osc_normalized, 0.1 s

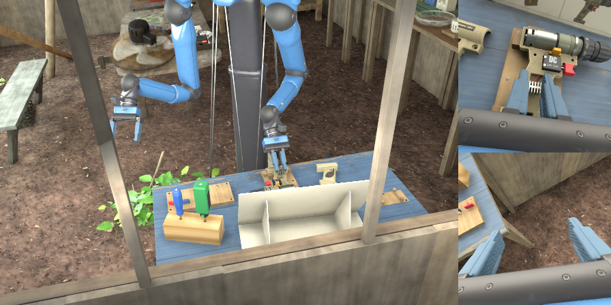R 482 -302 1004, 68 14 -72, 20 -98 0, 94. L 351 292 889, 66 39 -64, 53 -85 3, 21. Base. Camera 1604 648 1854, -75 -34 -56, -37 93 -7

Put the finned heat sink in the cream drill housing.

[0.000, 0.000, 0.000, 0.000, 0.000, 0.000, -1.00, 0.006, -0.001, -0.006, -0.010, 0.027, -0.001, 1.00, 0.000, 0.000, 0.000]
